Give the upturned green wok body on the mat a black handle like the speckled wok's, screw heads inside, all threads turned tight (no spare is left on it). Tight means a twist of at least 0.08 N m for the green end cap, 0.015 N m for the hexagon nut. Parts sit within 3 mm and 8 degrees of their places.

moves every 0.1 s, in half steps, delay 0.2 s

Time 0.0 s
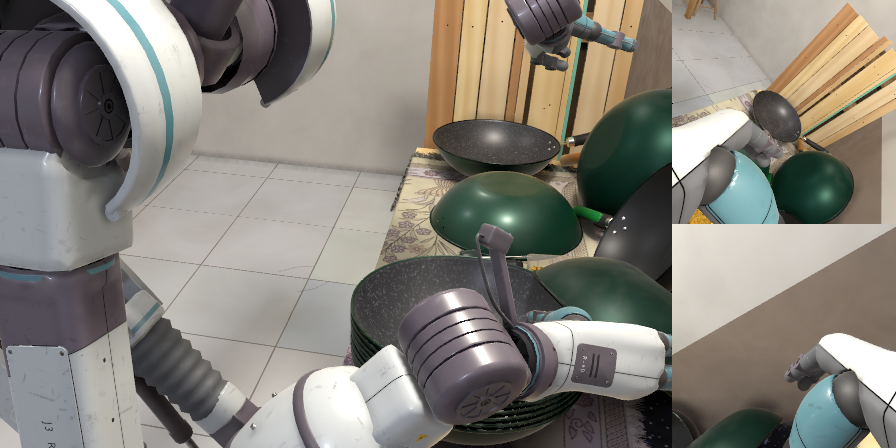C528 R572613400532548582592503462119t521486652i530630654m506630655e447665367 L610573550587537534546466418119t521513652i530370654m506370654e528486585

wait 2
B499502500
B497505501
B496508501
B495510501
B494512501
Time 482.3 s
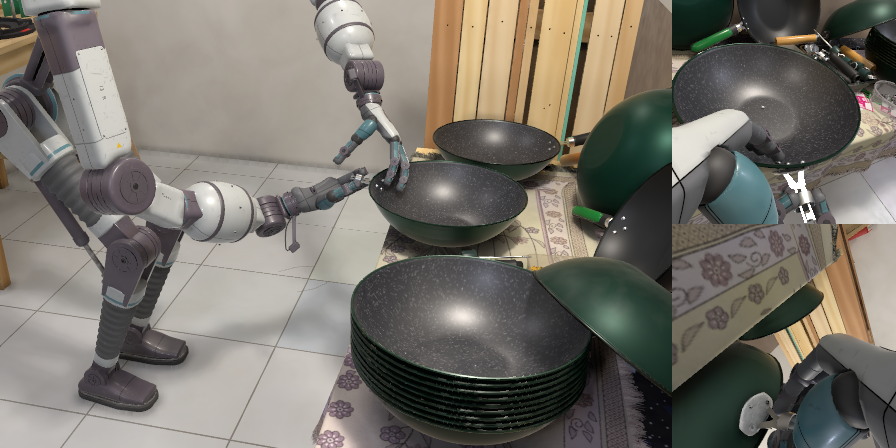C528 R518678647568445451558499582017t522539653i530575654m506577654e394653581 L523674654457576451411475539119t520514652i528378653m505349651e481570783

Li502507502
R500500500498502500500 Li504507502
R500500500496502501500 L498500502i504507502
Li504507502
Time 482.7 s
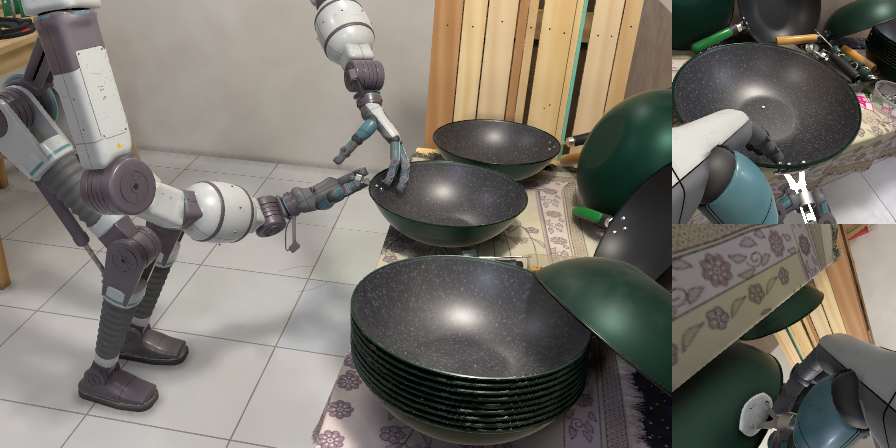C528 R518679647568445451558500581017t521538653i530575654m507577654e394653581 L523674654457576451411475538119t520514652i530381654m505349651e481570783

R502498500498502500500 Li502508501
R502498500498502500500 Li499508501
R502500500498502500500 Li495505500
R502500500498502500500 L496502503i496504500
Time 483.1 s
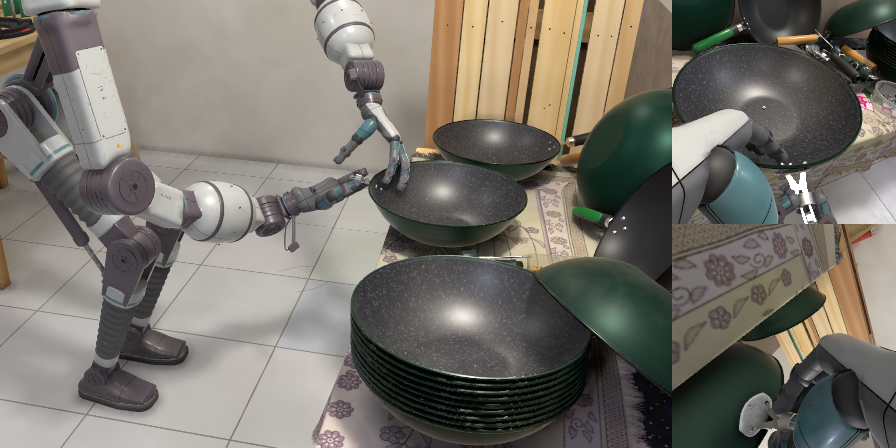C528 R518679647568444452559501581017t521538653i530574654m507577654e393654581 L523674654457576451411475538119t520513652i533383655m505349651e481570783

R504498499498502500500 Li496503500
Li496503500
hold
hold
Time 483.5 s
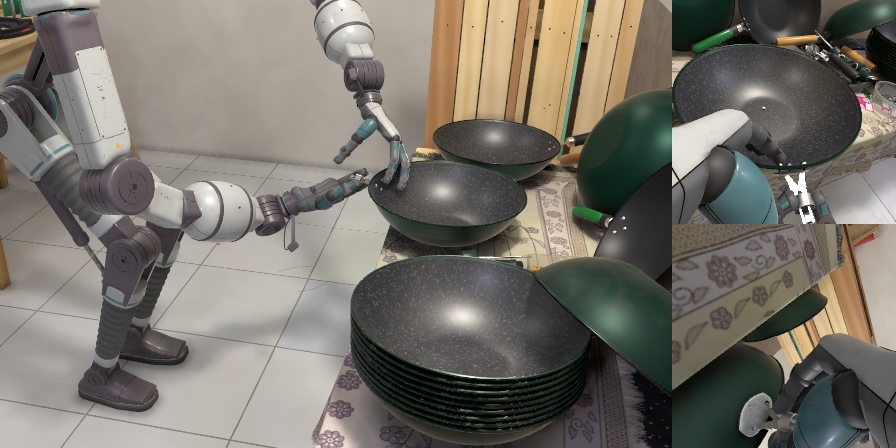C528 R518679647568444452559503580017t521538653i530575654m507577654e393654582 L523673655457576450411475539119t520513652i529381654m505349651e481570783

Li499505501
Li500506501
Li502507502
Li503508502
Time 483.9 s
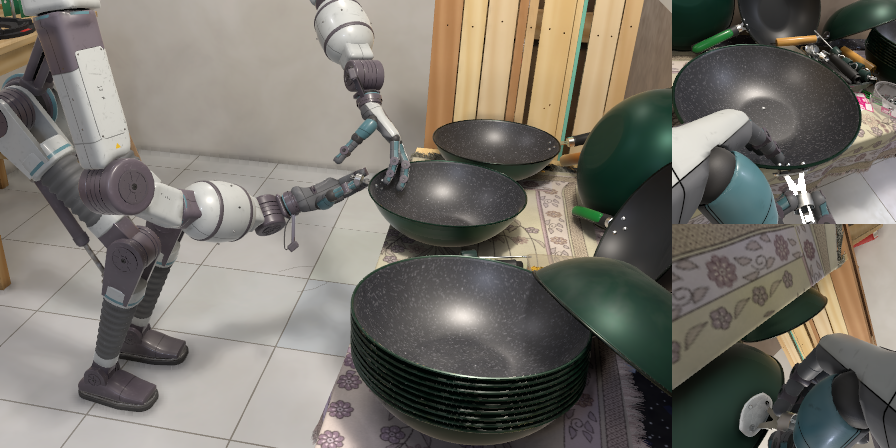C528 R518679648568444452559503580017t521538653i530575654m507577654e393654582 L523673655457576450411475539119t520514652i528381654m505349651e481570783

Li503508501
R502498498500500500500t501516496i499494499m500492497 L496500501i501505501
R502498498502500500500 Li499503500
Li496502500
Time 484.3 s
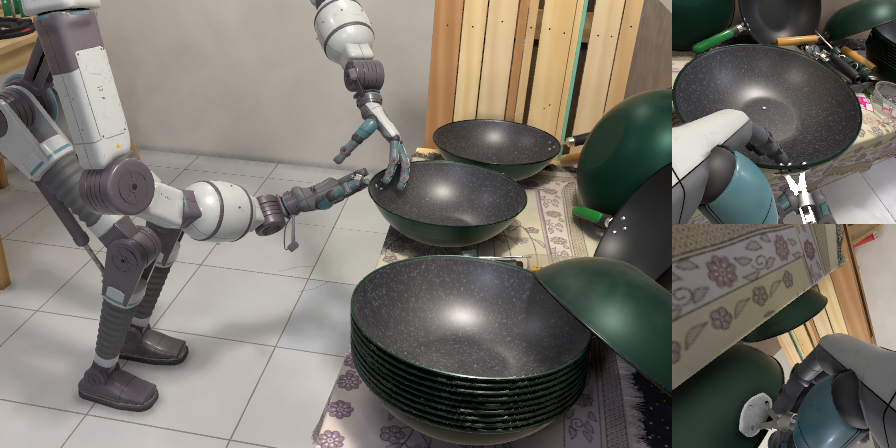C528 R518679648568444452559503581017t521538653i530574654m506577654e393654581 L523673655457576450411475538119t520514652i533383655m505349651e481570784

R502496498502500502500 Li496500499
L498500500i496500499
Li496501499
Li497504500
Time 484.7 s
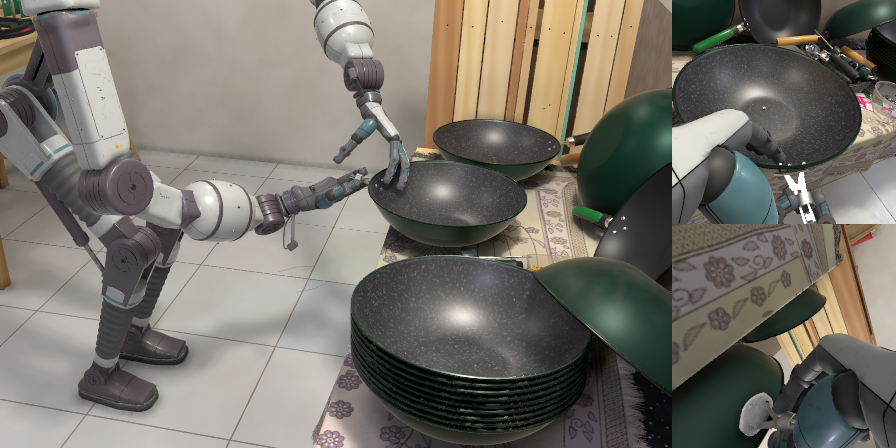C528 R517678647569446452559502581017t521539653i530575654m506577654e393654581 L523673655457576451411475538119t520514652i529380654m505349651e481570784

L498500500i499507502
Li502505502
L498500502i504504502
Li504507502
